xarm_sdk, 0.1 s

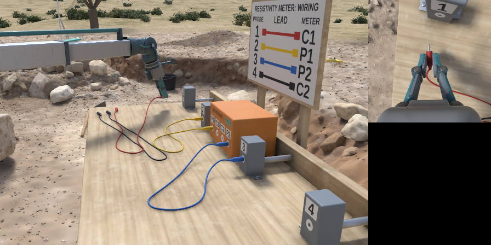R 929 533 68, 33 8 -94, 23 -97 0, 12. Base. Camera 654 -941 411, 23 92 -30, 97 -24 0
arm.set_servo_cartesian([929.3, 533.4, 67.8, -180.0, -19.9, 13.4])
arm.set_gripper_position(103)
base.move(0.0, 0.0, 0.0)

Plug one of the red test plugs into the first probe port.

arm.set_servo_cartesian([952.6, 531.7, 58.7, -180.0, -19.9, 2.4])
arm.set_gripper_position(0)
